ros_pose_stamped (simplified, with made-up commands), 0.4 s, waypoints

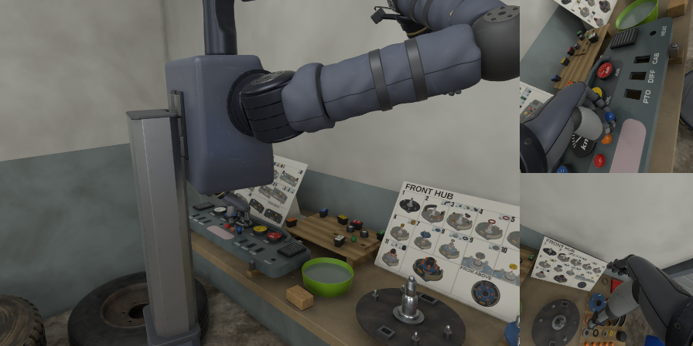R 490 -166 1438, 0 0 -100, 100 0 0, 96, tips 15 -12 123, 21 106 124, 4 106 125, -13 107 122, -28 104 102. L 217 392 933, -2 1 -100, -87 50 2, 7, tips 15 -31 124, 15 -61 125, 7 -45 63, -10 -43 56, -22 -42 51. Base. Camera -215 -794 1492, 39 88 -27, 91 -41 -3
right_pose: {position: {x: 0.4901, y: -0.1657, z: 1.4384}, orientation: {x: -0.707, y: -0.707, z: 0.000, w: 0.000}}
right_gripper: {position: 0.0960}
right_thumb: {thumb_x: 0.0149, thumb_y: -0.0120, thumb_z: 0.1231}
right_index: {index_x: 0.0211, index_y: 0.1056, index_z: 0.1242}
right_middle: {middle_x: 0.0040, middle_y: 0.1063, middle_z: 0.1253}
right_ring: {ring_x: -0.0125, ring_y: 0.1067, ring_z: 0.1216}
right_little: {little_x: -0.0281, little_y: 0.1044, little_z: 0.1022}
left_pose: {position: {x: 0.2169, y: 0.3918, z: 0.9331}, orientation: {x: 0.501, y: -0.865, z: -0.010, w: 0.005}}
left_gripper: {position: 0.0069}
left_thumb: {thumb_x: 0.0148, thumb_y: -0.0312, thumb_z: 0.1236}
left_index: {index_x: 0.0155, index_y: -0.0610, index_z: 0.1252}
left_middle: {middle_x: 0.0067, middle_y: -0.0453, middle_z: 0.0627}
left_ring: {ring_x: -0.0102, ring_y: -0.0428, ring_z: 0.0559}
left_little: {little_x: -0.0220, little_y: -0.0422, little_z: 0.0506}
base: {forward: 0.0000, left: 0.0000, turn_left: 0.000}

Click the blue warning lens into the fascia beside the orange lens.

right_pose: {position: {x: 0.4898, y: -0.1659, z: 1.4385}, orientation: {x: -0.707, y: -0.707, z: 0.000, w: 0.000}}
left_pose: {position: {x: 0.2169, y: 0.3920, z: 0.9254}, orientation: {x: 0.501, y: -0.865, z: -0.007, w: 0.003}}
left_gripper: {position: 0.0000}
left_thumb: {thumb_x: 0.0163, thumb_y: -0.0438, thumb_z: 0.1198}
left_index: {index_x: 0.0175, index_y: -0.0482, index_z: 0.1211}
left_middle: {middle_x: 0.0067, middle_y: -0.0453, middle_z: 0.0626}
left_ring: {ring_x: -0.0106, ring_y: -0.0423, ring_z: 0.0558}
left_little: {little_x: -0.0216, little_y: -0.0422, little_z: 0.0505}
base: {forward: 0.0000, left: 0.0001, turn_left: -0.001}
